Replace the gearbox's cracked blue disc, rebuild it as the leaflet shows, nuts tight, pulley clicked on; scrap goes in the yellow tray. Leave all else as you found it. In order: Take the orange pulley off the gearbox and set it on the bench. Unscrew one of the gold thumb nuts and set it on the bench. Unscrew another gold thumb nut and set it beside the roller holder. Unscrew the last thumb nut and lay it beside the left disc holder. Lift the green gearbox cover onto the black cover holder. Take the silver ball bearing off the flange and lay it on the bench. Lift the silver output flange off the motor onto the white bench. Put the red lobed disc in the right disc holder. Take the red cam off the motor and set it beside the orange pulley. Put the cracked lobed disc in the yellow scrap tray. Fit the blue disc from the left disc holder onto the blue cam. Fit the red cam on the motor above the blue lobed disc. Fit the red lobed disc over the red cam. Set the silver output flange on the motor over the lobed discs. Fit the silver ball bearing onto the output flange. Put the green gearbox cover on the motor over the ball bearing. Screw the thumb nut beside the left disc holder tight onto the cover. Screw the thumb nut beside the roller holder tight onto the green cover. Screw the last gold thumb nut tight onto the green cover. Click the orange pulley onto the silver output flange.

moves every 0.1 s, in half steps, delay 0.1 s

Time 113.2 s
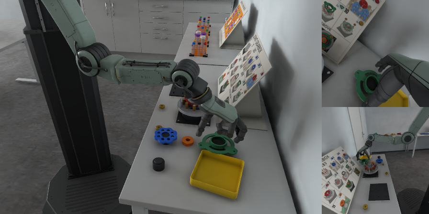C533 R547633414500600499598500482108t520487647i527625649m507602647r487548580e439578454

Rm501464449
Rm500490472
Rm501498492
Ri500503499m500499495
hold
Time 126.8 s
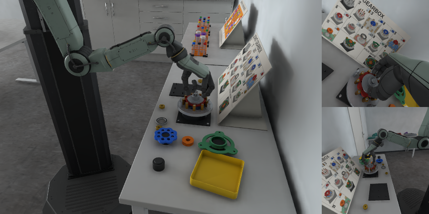C533 R533621467500600500598500481044t520524649i531588650m508588650r486548580e420587473

hold
hold
hold
R500500500t500504500i500497500m500497500
Rt500505500i500495500m500495500
hold
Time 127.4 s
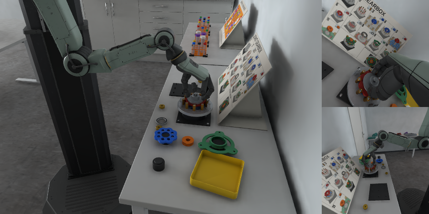C533 R533623467500600500598500481043t520525649i531587650m508587650r486548580e419588473

Rt500504500i500495500m500495500
Rt500504500i500495500m500495500
Ri500495500
Rt500504500i500495500m500495500
Rt500499500i500495500m500495500
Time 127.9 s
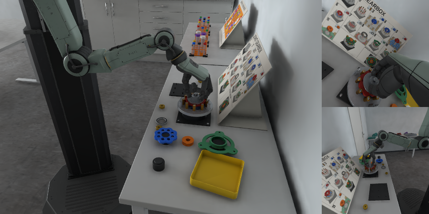C533 R533623467500600500598500481029t520531649i531579650m508579650r486548580e419588473

Ri500499500m500499500
Rt500507498i500498499m500498499r500500499
Rt501516496i499496498m500497498r500500496
Rt501520495i499493498m500493497
Ri499492498r500500496
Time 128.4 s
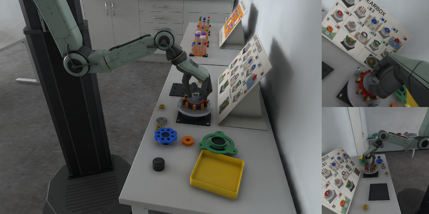C533 R533623467500600500598500481025t520533648i531577650m508577650r486548579e419588473

Ri499491498m499492497r500500497
Rr500500497
Rt502516496r500501497
Rr500501497
R500496500
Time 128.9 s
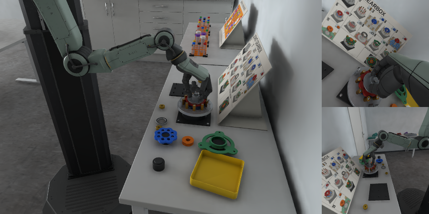C533 R533623467500600500598500481023t520534648i531576650m508577649r486549573e419588473

R500492500r500501497
R500484500
R500476500
R500468500r500501498
R500458500
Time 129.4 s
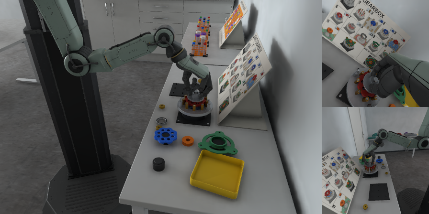C533 R533620467500600500598500481023t520534648i531577650m507577649r486550569e420587473

R497446503
R494436507
R480442522
R458460545
R439486563
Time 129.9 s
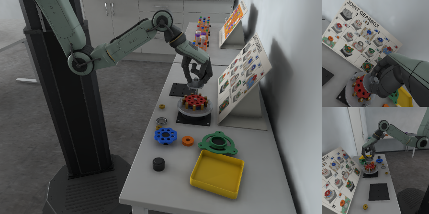C533 R531606469500600500598500481023t520535648i531577650m507577649r486551568e423587474

R428512572
R428538572
R436562566
R449580553
R463588540
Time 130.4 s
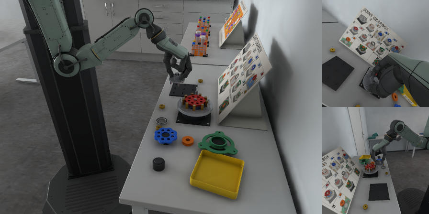C533 R513611488500600499598500480023t520535648i531577650m507577649r486551568e405590476

R475586527
R486576513
R493558504
R498540501
R500528500
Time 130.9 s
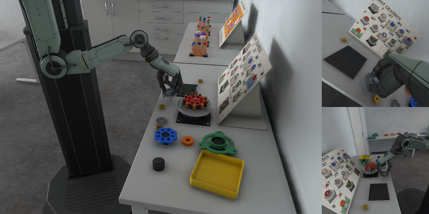C533 R506633495500600500598500481023t520535648i531577650m507577649r486551568e394590474

R500520500
R500512500
Ri498490497r500501500
hold
hold
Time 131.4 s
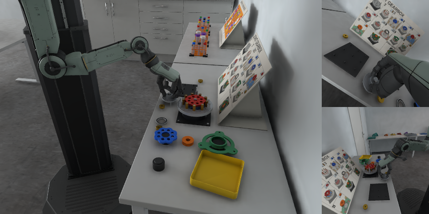C533 R506638495500600500598500481023t520534648i531577650m507577649r486551567e393590474

Rt501512497i499493498m500494498
Rt500504499i500498499m500498499
Rt500499500i500501500m500501500
R500500500500502500500
Ri500501500m500501500
R500498500500498500500t500499500i500501500m500501500
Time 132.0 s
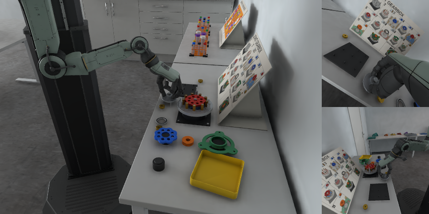C533 R506638495500600500598500480027t519532648i531578650m507578650r486552567e393590474

R500488500t500497500i500503500m500503500
R498478500t500493500i500508500m500507500r500498503
R500472500t500492500i500509500m500508500r500497507
R500468500t500495500r500497508
R500472500500502500500m501503500r500498508
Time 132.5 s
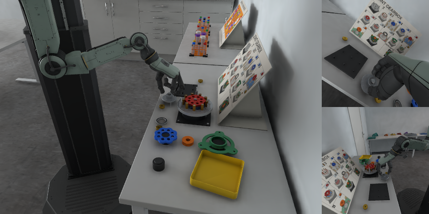C533 R506633495500600500598500481042t519525648i531587650m507586650r486549572e394590474

R500482500
R500492500r500500503
Rr500500502
hold
Rr500500501
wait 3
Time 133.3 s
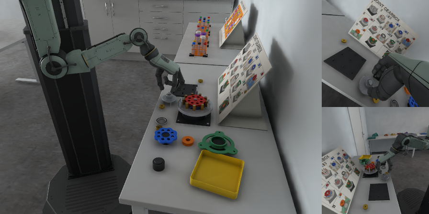C533 R506629495500600500598500480045t519524648i531588650m508588650r486548580e394590474

Rt500499500i499502500m500499500
Rt500491502i498511502m499490496
Rt500478502i495524502m498475476
Rt500469500i494530500m499467453
Rt500472497i493525496m501477448
Ri493514496m501491466
Rm501499487
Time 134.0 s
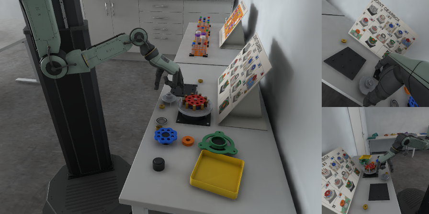C533 R506629495500600500598500480073t519494649i524619650m507554604r486548580e394590474

Rm500500496
hold
hold
R502484500t501506501i500493502
R505466495t501509501i500489502
R519446482t500509501
